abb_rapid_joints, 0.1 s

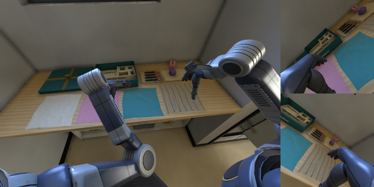R joints 62 81 -57 117 67 -98 43, 450 -249 1073, 0 0 -100, 100 0 0, 96, tips 15 -12 123, 21 106 124, 4 106 125, -13 107 122, -28 104 102. L joints -60 55 56 113 -44 -97 -24, 482 113 988, 0 0 -100, -100 0 0, 96, tips 15 12 123, 21 -106 124, 4 -106 125, -13 -107 122, -28 -104 102. Torso joints 557. Base. Camera 112 -6 1416, 67 -3 -74, -5 -100 0
T_ROB_R: MoveAbsJ [62.3,80.8,-57.2,117.1,67.4,-98.2,43.2], vmax, fine, tool0;
T_ROB_R: g_MoveTo 96.0;
T_ROB_R: Set_thumb [14.9,-12.0,123.1];
T_ROB_R: Set_index [21.1,105.6,124.3];
T_ROB_R: Set_middle [3.9,106.3,125.3];
T_ROB_R: Set_ring [-12.6,106.7,121.6];
T_ROB_R: Set_little [-28.2,104.3,102.2];
T_ROB_L: MoveAbsJ [-59.5,54.9,55.9,113.0,-43.8,-97.3,-24.3], vmax, fine, tool0;
T_ROB_L: g_MoveTo 96.0;
T_ROB_L: Set_thumb [15.0,12.0,123.1];
T_ROB_L: Set_index [21.1,-105.7,124.2];
T_ROB_L: Set_middle [4.0,-106.2,125.3];
T_ROB_L: Set_ring [-12.5,-106.9,121.5];
T_ROB_L: Set_little [-28.1,-104.4,102.2];
Set_torso [556.5];
Set_base [0.0,0.0,0.0];

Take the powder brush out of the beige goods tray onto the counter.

T_ROB_R: MoveAbsJ [62.3,80.8,-57.1,117.0,67.5,-98.2,43.1], vmax, fine, tool0;
T_ROB_L: MoveAbsJ [-59.5,54.9,56.0,113.0,-43.8,-97.3,-24.2], vmax, fine, tool0;
